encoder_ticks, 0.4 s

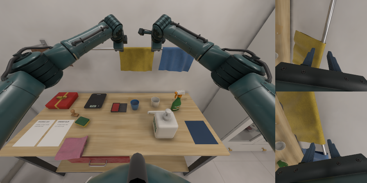R joints 98 12 -73 54 47 -65 -46, 753 -100 1295, 85 1 -53, 53 0 85, 39. L joints 99 12 -76 53 49 -65 -45, 754 101 1294, 84 1 -54, 54 -1 84, 39. Torso joints 487. Base. Head 0 38. Camera 115 0 1427, 79 0 -62, 0 -100 0
3158,2188,1218,2664,2580,1305,1522,39,3174,2186,1183,2654,2602,1312,1530,39,487,0,0,2048,2047,2480

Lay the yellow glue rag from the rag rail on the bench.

3157,2180,1218,2646,2580,1315,1515,39,3172,2178,1183,2636,2602,1321,1523,39,487,0,0,2048,2047,2481
